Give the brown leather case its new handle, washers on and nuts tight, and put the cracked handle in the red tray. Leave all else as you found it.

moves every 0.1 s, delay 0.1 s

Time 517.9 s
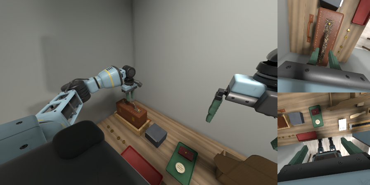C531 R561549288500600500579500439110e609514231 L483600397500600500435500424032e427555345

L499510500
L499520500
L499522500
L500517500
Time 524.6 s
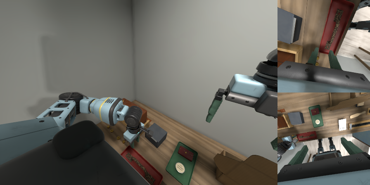C531 R561549288500600500579500439110e609514231 L495630328500600500438500422034e418568341

B499508464
B499512449
B499514441
B500514440
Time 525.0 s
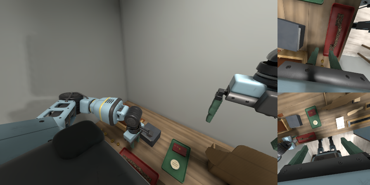C531 R561549288500600500579500439110e610514233 L495630328500600500438500422034e417568339

L500500500 B500512447
B500508460
B500504477
hold
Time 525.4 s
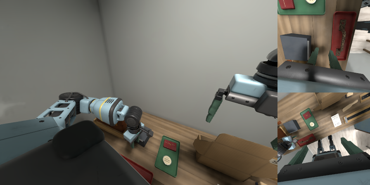C531 R561549288500600500579500439110e610514231 L495630328500600500438500422034e419568341

hold
hold
hold
hold
L497492509500499500500
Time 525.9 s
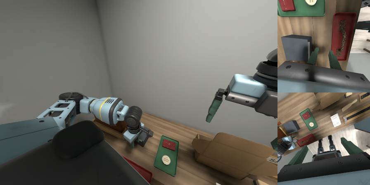C531 R561549288500600500579500439110e609514231 L495630328500600500438500422034e419568341

L493483519
L489474531500498500500
L485468540500497500500
L483465546500497500500
